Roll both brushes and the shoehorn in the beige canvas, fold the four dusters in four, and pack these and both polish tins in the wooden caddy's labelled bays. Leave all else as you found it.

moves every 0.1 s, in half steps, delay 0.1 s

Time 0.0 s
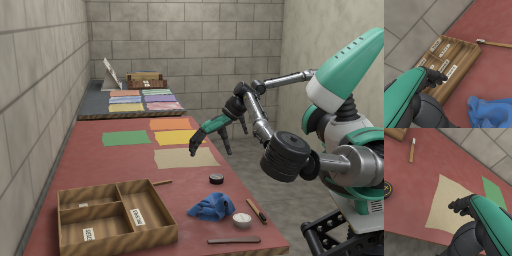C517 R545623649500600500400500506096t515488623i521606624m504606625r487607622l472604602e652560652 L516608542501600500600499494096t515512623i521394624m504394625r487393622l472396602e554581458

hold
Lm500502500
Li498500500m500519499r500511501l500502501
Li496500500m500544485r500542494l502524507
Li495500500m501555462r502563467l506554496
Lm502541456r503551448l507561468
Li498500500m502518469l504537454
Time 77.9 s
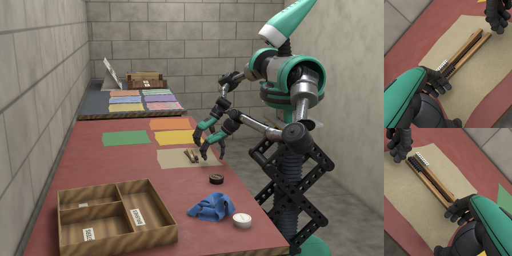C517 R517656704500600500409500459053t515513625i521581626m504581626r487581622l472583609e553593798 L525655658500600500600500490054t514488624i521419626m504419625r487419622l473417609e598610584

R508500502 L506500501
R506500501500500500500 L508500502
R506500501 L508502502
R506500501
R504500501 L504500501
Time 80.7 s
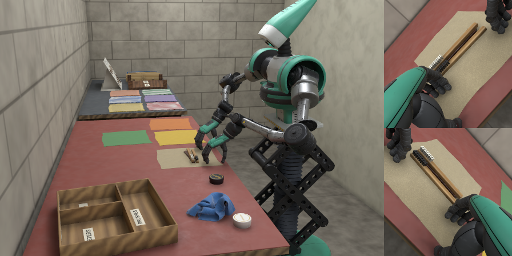C517 R520660705499600500409499459053t515513625i521580625m504581626r487581622l472583609e554595799 L527660659499600500600501490054t515488624i521419626m504419625r487419622l473417609e600611584

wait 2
Rm500500499 Lt500499500
Rt501502500i500499501m500498500r500498500l500499500 Lr500502500l500502500
Rt501505500i500497500m500498500r500494500l500494500 Lt500494500i500503500m500501500r500506500l500506500
Rt501512499i500494500m500497500r500494500 Lt501486499i500507500m500504500
R500504500t502524496i500488498m500494499r500495500l500495500 Lt502474496i500513499m500507499
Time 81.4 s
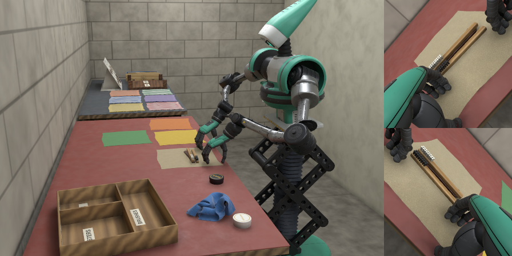C517 R520660705500600500409500459049t514514624i521577625m504579625r487577622l472578609e554595798 L527660659500600500600500490049t515485624i521422625m504420625r487423622l472422609e599611584

Rt503530493i500486497m500491498r500496500l500497500 Lt503464490i499518497m500511498r500503500l500503500
Rt500493500i500504500m500500501r500503500l500503500 Lt500509501i500496501m500500501r500497500l500497500
R500502502t499482503m500504501 Lt499520504i500489502
Rm500506502 Li501484502m500493502
Rt500489502m500505501 Lt499510501i501488501m500495501
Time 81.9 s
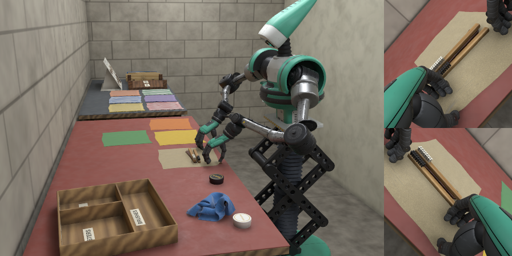C517 R520660704499600500409499459041t515522623i521577625m504577625r487578622l472580609e554596798 L527660659499600500600501490042t516480624i521423626m504423625r487422622l472420609e600611584

Rt500491501m500502500 Lt499506500
Rt500491501 Lt499506500i500496500
Rt499491501m500499500 Lt499505500i500498500
Rt499496501i500499501m500497500r500499500l500499500 Lt500501500i500500499m500501500r500502500l500501500
Rt500504500i500499500m500499500r500495500l500495500 Lt500499500i500504500m500502500
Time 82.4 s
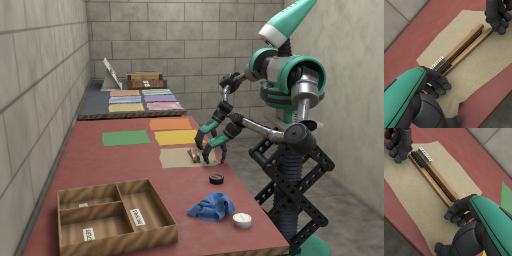C517 R520660704500600500409500459046t515517625i521578625m504578625r487578622l472580609e554595798 L527660659499600500600501490050t515485624i521418625m504421625r487422622l472420609e600611584

Rt499500500m500498500r500499500l500499500 L502504498t500498500i500505500
Rm500499500 Lt500499500i499500500m499500500r500502500l500502500
R500504502 Lt501491500i500503500m500502500r500503500l500504500
L500506500t501482497i500508499m500505499
Lt502474494i500513498m500507498
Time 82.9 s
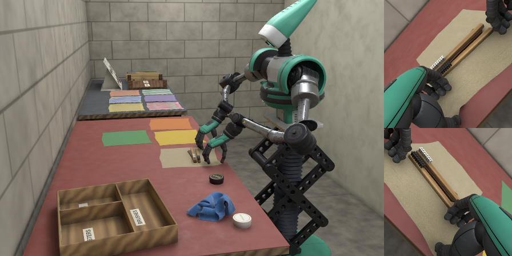C517 R520660704500600500409500459044t515518624i521576625m504576625r487577622l472579609e554595798 L527660659500600500600500490040t515478624i521423625m504424625r488426622l472424609e600611584

Lt501485497i500509499m500506499r500504500l500503500
Rt500501500i500498500m500499500r500498500l501498500 Lt500498500i500504500m500503500r500505500l500504500
Rt500505499r500494500l501494500 Lt499508503i500499501m500500501r500502500l500502500
R500506502t500501500m500499500r500499500l500499500 Lt499513503i500497501m500497501r500498500l500498500
Rt500506499i500498500m500498499r500496500l500496500 Lt499515503i500495501m500496501r500495500l500496500
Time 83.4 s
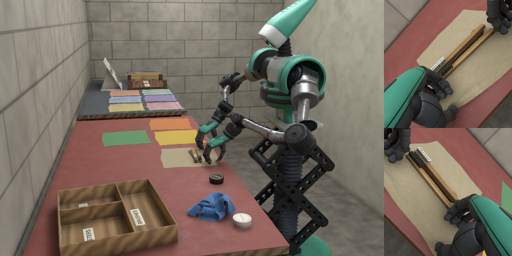C517 R520660705500600500409500459041t515519624i520575625m504576625r487573622l473575609e554595798 L527660659499600500600501490025t515470623i521430625m504429625r488429622l472427609e600611584

Rt500511498i500495499m500497499r500497500 Li500495501m500496501l500496500
R498504502m500497499 Lt500510501i500495501m500497501
Rt500496501i501502501m500501501r500504500l500504500 Lt500509501i500496500m500498500
R500500500500500500500t499490502 L500500500500500500500t500509501
Rt499487502i500505501m500503501r500504500 Li500497500
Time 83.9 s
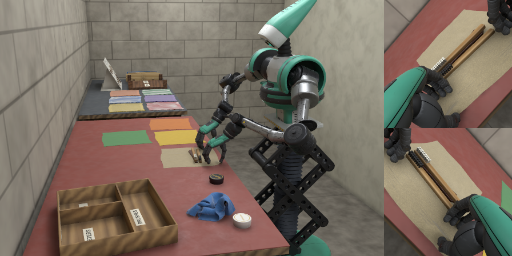C517 R520660705500600500409500459035t515524624i521573625m504574625r487574622l472576610e554595799 L527660659500600500600500490042t515481624i521424625m504425625r488425622l472423609e600611584

Rt500490501i500503500 Lt500505500i500500501
Ri500501500 Li500502500
Lm500501500
Rt500496501i500499500m500499500
Rr500499500 Lt500492499i500504499r500505499l500505500
Rt500501500i500499500r500496500l500496500 L500502500t501479496i500510498m500504499
